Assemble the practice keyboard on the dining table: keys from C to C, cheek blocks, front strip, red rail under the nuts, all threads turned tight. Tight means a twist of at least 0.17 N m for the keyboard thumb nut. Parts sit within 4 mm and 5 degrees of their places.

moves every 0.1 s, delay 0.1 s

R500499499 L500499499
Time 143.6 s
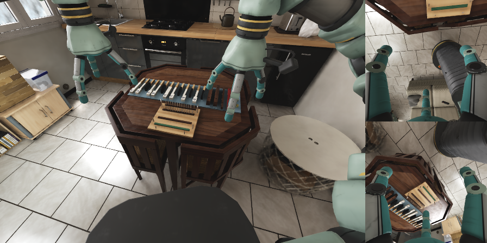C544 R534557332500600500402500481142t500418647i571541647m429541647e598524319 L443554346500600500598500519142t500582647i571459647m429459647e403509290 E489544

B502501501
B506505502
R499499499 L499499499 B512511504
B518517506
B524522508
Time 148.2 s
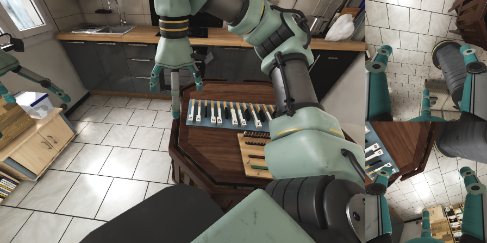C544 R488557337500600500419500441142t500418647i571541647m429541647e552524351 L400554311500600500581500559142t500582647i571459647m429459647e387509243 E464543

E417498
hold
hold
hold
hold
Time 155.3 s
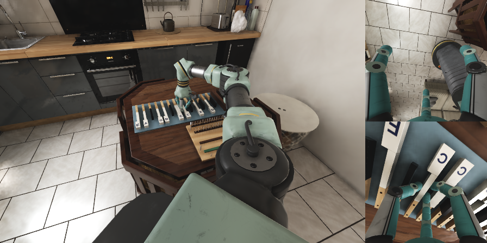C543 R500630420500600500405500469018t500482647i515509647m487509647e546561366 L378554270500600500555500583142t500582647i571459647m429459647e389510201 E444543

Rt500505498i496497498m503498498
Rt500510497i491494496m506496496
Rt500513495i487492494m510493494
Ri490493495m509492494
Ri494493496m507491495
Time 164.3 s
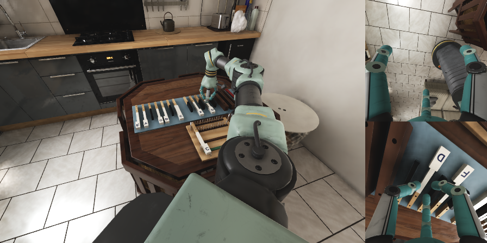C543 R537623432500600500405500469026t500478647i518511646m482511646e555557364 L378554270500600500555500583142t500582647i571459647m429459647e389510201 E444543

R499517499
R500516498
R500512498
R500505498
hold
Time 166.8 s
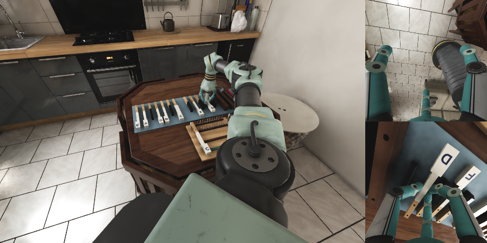C543 R536626432500600500405500469010t500484647i508508644m493509644e555558364 L378554270500600500555500583142t500582647i571459647m429459647e389510201 E444543

R495470462
R493480451500500499500
R492490443500500498500
R491495440
R490498438500500498500
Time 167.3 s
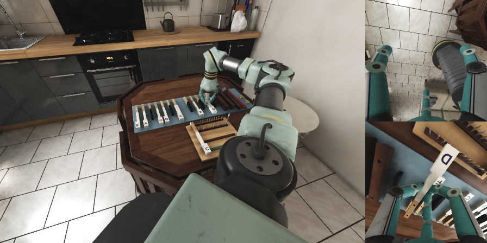C543 R534617413502600501405502469010t500484647i508508644m493509644e573554356 L378554270500600500555500583142t500582647i571459647m429459647e389510201 E444543

R490499437
R490499438500500498500
R490499438
R490499438499500498500
R491499438
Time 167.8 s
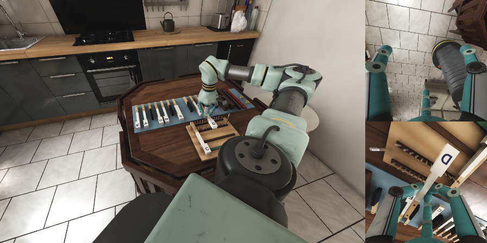C543 R530617386505600502405505469010t500484647i508508644m493509644e586553348 L378554270500600500555500583142t500582647i571459647m429459647e389510202 E444543

R492499443500500499500e509503493
R492499449500500499500
R494503464
R497506478
R499508490
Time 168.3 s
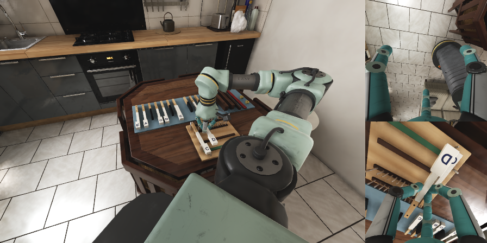C543 R526617364507600503405507469010t500484647i508508644m493509644e590553344 L378554270500600500555500583142t500582647i571459647m429459647e389510202 E444543

R500505496
R500502499m504493497
hold
hold
hold
hold
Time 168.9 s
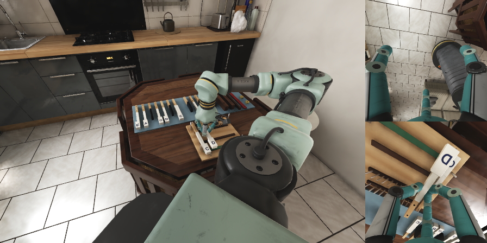C543 R526620362507600502405507469010t500484647i508508644m493508644e590553344 L378554270500600500555500583142t500582647i571459647m429459647e389510202 E444543

R500500499500499499500
R500501499500499498500
R500503499
R500504499
R500505499
R500506499
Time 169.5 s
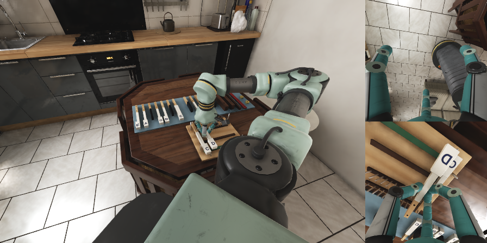C543 R526621362509600502405509469010t500484647i508508644m493508644e589553345 L378554270500600500555500583142t500582647i571459647m429459647e389510202 E444543

R500506499
R501506498
R500505498
R500504498m505494496
Rt500507496i499496498m501496498
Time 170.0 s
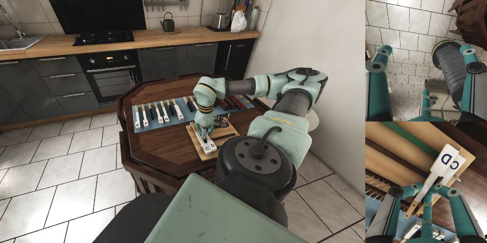C543 R526625362509600502405509469009t500484647i508508644m493508644e589554345 L378554270500600500555500583142t500582647i571459647m429459647e389510202 E444543

Rt500500499i505499501m494500501
Rt500495500i510502503m490502503
Rt500495500i511502503m489502503
Rt500496500i510502503m490502503
Rt500498500i504501501m496501501
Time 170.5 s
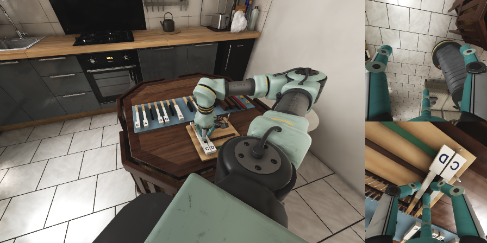C543 R526625362509600502405509469024t500479647i517510646m483510646e589554345 L378554270500600500555500583142t500582647i571459647m429459647e389510202 E444543

Rt500499500i501500500m499500500
Rt500501500i499500500
R499498499m501500500
R499497499i499500500
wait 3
R499491499
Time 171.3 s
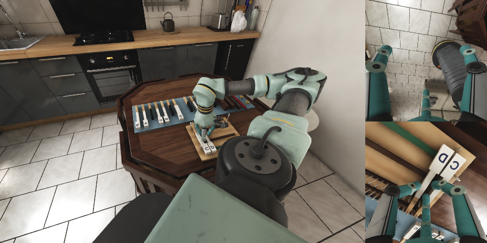C543 R526625362509600502405509469026t500479647i519511647m482510647e589554345 L378554270500600500555500583142t500582647i571459647m429459647e389510202 E444543

R497482500
R487472504
R475469509
R460476516500500501500
R449487521
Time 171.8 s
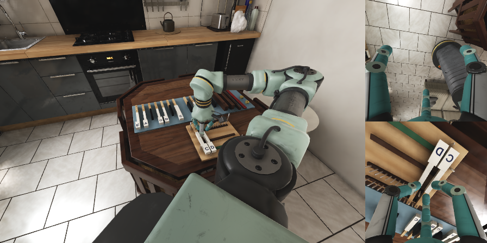C543 R522617364508600502405509469026t500479647i519511647m482511647e585553348 L378554270500600500555500583142t500582647i571459647m429459647e389510202 E444543

R443495523500500502500
R441498524
R441498524500500502500
R442498523500500502500e442502524
R442498523e442501519
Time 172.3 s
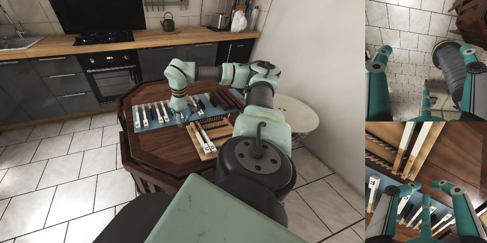C543 R497614374506600501405507468026t500479647i519511647m482511647e563555362 L378554270500600500555500583142t500582647i571459647m429459647e389510202 E444543

R442498524500500502500e440499516
R441499524500500502500
R441499524
R441498524501500502500
R442498524501500503500
